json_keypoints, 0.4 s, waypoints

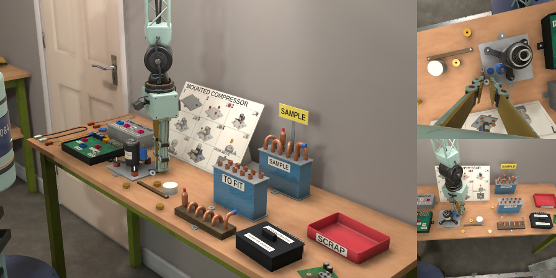R 613 38 736, 0 0 -100, -40 91 0, 17. Base. Camera 815 -1655 1458, -3 93 -35, 100 3 0
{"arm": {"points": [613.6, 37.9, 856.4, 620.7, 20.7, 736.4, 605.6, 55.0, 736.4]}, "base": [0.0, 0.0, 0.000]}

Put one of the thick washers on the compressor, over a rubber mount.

{"arm": {"points": [608.9, 42.9, 876.7, 615.6, 26.6, 756.7, 601.3, 59.3, 756.7]}, "base": [-0.4, 0.3, -0.001]}
